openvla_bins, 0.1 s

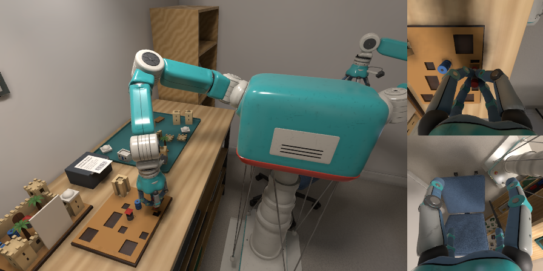R 674 -201 1008, -1 84 54, -96 -16 22, 126, tips 0 -73 123, 72 0 123, 0 72 123, -72 0 123. L -155 210 695, 0 84 55, 88 -26 39, 7, tips 0 9 122, 11 0 122, 0 -11 123, -9 0 123. Base. Camera 632, 1 -84 -54

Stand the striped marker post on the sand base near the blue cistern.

128 128 128 128 128 128 255 128 128 128 128 128 128 128 128 128 128 128 128 128 129 128 128 128 128 0 128 128 128 128 128 128 128 128 128 128 128 128 128 128 128
